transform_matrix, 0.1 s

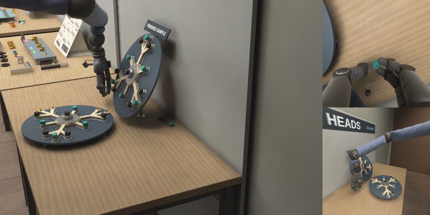R 852 -333 64, 6 -4 -100, 88 48 3, 8, tips 0 -19 175, 15 12 177, -15 11 177. Base. Camera -594 -1781 822, 73 56 -39, 60 -80 -2
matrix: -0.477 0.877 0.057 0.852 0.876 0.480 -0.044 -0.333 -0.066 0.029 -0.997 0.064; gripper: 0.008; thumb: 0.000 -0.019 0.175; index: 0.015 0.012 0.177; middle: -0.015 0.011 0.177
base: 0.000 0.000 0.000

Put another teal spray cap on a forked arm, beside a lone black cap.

matrix: -0.446 0.893 0.056 0.801 0.893 0.448 -0.044 -0.320 -0.065 0.030 -0.997 0.081; gripper: 0.000; thumb: 0.000 0.008 0.162; index: 0.015 -0.007 0.167; middle: -0.015 -0.009 0.167
